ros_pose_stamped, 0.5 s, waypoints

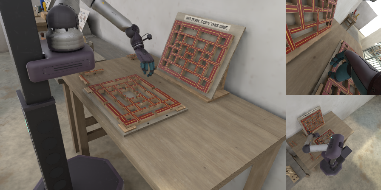R 466 -16 887, -1 -3 -100, 8 -100 2, 20, tips 15 29 125, 24 64 126, 7 64 126, -10 40 66, -21 39 59. Base. Camera -189 -884 1377, 51 70 -50, 82 -57 3
pose: {position: {x: 0.4664, y: -0.0164, z: 0.8868}, orientation: {x: 0.999, y: 0.042, z: -0.008, w: 0.012}}
gripper: {position: 0.0202}
thumb: {thumb_x: 0.0149, thumb_y: 0.0291, thumb_z: 0.1247}
index: {index_x: 0.0236, index_y: 0.0643, index_z: 0.1257}
middle: {middle_x: 0.0066, middle_y: 0.0642, middle_z: 0.1258}
ring: {ring_x: -0.0100, ring_y: 0.0399, ring_z: 0.0662}
little: {little_x: -0.0212, little_y: 0.0394, little_z: 0.0595}
base: {forward: 0.0000, left: 0.0000, turn_left: 0.000}

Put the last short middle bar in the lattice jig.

pose: {position: {x: 0.4472, y: 0.0849, z: 0.8871}, orientation: {x: 0.938, y: 0.334, z: -0.083, w: 0.037}}
gripper: {position: 0.0201}
thumb: {thumb_x: 0.0147, thumb_y: 0.0291, thumb_z: 0.1247}
index: {index_x: 0.0236, index_y: 0.0644, index_z: 0.1257}
middle: {middle_x: 0.0067, middle_y: 0.0641, middle_z: 0.1258}
ring: {ring_x: -0.0101, ring_y: 0.0400, ring_z: 0.0656}
little: {little_x: -0.0209, little_y: 0.0395, little_z: 0.0595}
